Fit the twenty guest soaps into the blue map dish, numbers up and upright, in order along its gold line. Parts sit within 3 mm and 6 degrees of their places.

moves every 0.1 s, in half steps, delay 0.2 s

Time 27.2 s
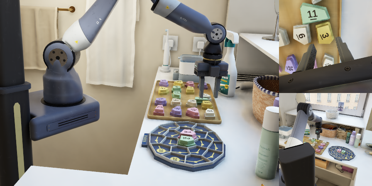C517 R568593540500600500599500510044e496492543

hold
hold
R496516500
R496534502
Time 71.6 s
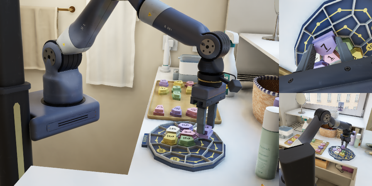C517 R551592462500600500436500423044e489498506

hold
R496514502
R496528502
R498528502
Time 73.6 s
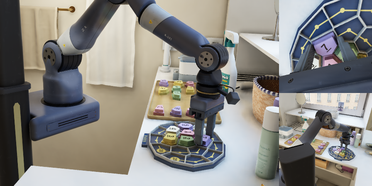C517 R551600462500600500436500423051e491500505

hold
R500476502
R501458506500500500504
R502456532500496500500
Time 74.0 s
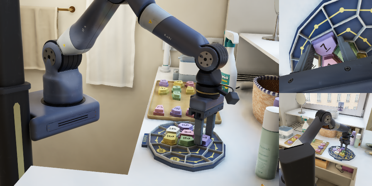C517 R551598462500600500436500423051e490499505

R504468562500492500500
R507476588500490500500
R508482602500488500500
R507486608500486500500
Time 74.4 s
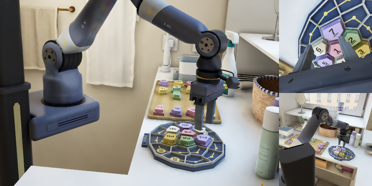C517 R552591473500600500440500420055e488493512

R507490608500486500500
R507492610502488500500
R508492612502488500500
R507494610500486500500
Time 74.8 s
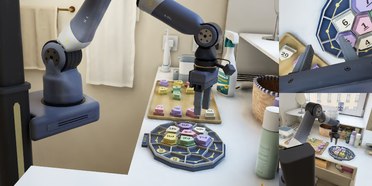C517 R554588500500600500449500414055e486487524

R509494608500486500500
R507496610502488500500
R507496608502488500500
R507498610502486500500
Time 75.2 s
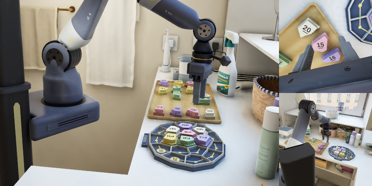C517 R555587520500600499457500410055e485485534

R509500610500486500500
R509500606500488500500
R509500608502488500500
R507500606502488500500
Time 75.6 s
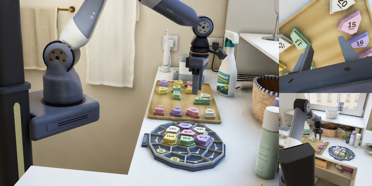C517 R557587544500600499466499406055e486484544

R507502608500486500500
R507502610500486500500
R507504608502486500500
R509506606502488500500
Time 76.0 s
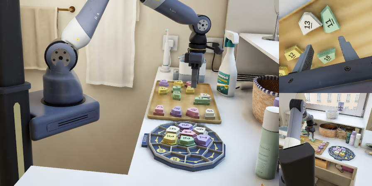C517 R559588570500600499477499403055e488486555

R509506608502488500500
R507508608502488500500
R507508606500486500500
R506510598500486500500
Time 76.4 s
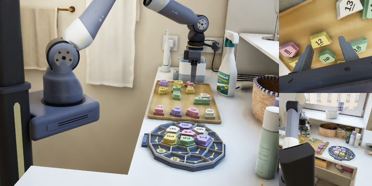C517 R561590594500600500486500401055e491491565

R507512590502488500500
R504510568502490500500
R503508544502492500500
R500504520
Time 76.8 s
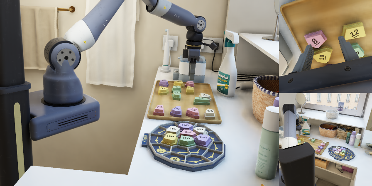C517 R563592611500600500495500400055e495498575

hold
hold
hold
hold
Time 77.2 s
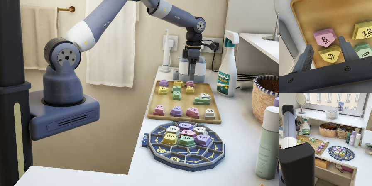C517 R563593613500600500496500400055e495500577

hold
R500498496
hold
hold
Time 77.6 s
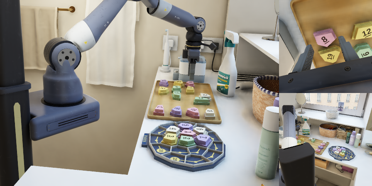C517 R563593613500600500496500400055e495499576

R498498498
hold
R498502498
R498518500
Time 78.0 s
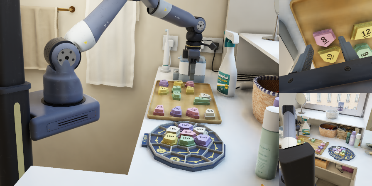C517 R563592612500600500496500400055e495499576

R498532500
R498534500
R500526500500498498500
R500514498
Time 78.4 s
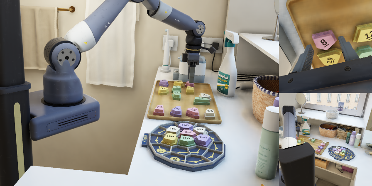C517 R563599613500600500496500400055e497501577

R498504498500500500500
hold
R498498498500500500484
hold
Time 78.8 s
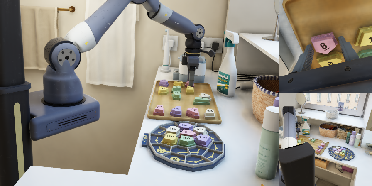C517 R563600613500600500496500400055e497502578

hold
hold
hold
R500498500500500500495
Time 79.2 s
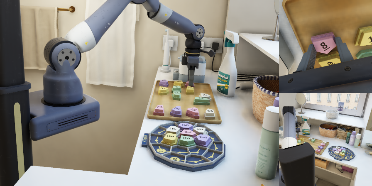C517 R563600613500600500496500400043e497502578

hold
hold
R498498498
R498496498
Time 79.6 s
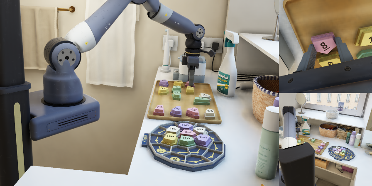C517 R563600613500600500496500400043e497502578

R498484498
R500472498
R500464498
R499460494
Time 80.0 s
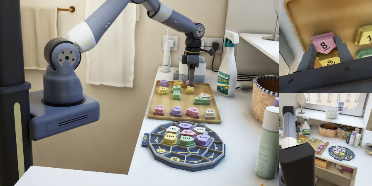C517 R563596613500600500496500400043e496501577

R496462468500502500500
R492470436500506500500
R487476411500508500500
R487482397500508500500
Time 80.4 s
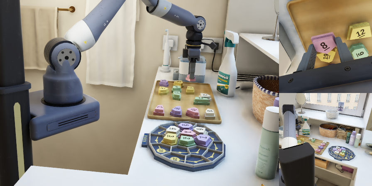C517 R562589604500600500494500400043e493496573

R487486391500506500500
R487490391500506500500
R487492393498508500500
R487494391498508500500
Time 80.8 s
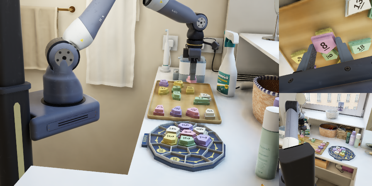C517 R560587583500600501489501401043e489488561

R484494389500508500500
R485494391500508500500
R487496391498508500500
R487498391498508500500
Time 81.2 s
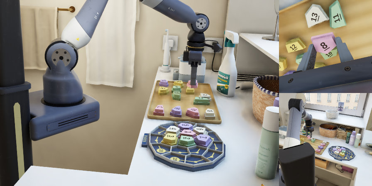C517 R557586560500600501483501401043e485484551

R487498393498508500500
R487498393500508500500
R487500391500508500500
R487500391498508500500
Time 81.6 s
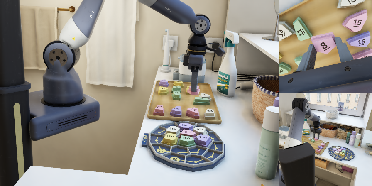C517 R554586536500600501477501403043e483483541

R487500391498508500500
R487502391498508500500
R485502391500508500500
R485502395500508500500
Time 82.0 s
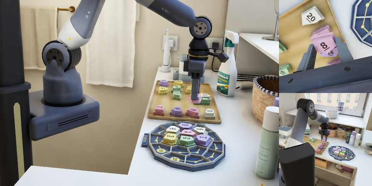C517 R552586512500600500471500404043e483483531

R487504391498508500500
R487506393498508500500
R487506393498508500500
R487506391500508500500
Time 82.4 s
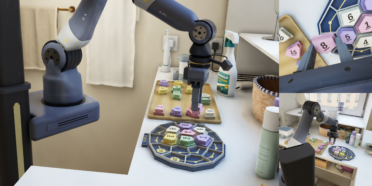C517 R548587486500600500465500406043e484487521

R487508393500508500500
R485508393498508500500
R486510401498508500500
R489512411498508500500
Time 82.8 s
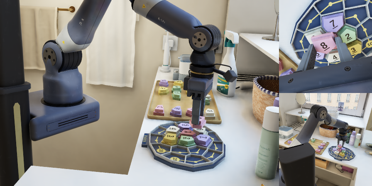C517 R546589462500600500459500409043e485493508

R492510434498506498500
R493508459500504498500
R496502480500502500500
R499500494
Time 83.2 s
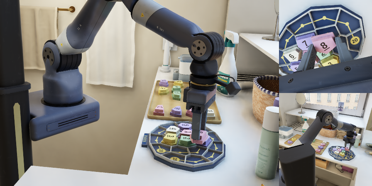C517 R544592449500600500456501410043e486499500

hold
hold
hold
hold
